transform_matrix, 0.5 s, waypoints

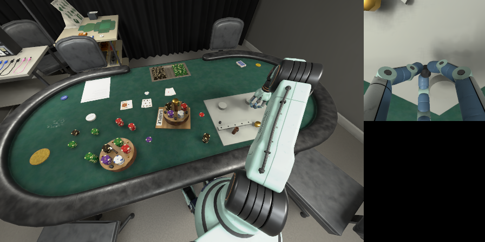R 331 -535 826, -1 0 -100, 100 -9 -1, 10, tips 0 -11 145, 12 7 146, -13 6 146. Base. Camera 39 179 1477, 51 -25 -83, -44 -90 0
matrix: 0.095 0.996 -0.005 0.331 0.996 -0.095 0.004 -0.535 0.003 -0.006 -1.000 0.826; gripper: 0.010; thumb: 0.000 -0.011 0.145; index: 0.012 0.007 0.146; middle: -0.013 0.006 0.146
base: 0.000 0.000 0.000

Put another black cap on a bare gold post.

matrix: 0.095 0.996 -0.006 0.333 0.996 -0.095 0.005 -0.527 0.004 -0.006 -1.000 0.846; gripper: 0.000; thumb: 0.000 0.005 0.136; index: -0.010 -0.005 0.131; middle: 0.009 -0.004 0.132
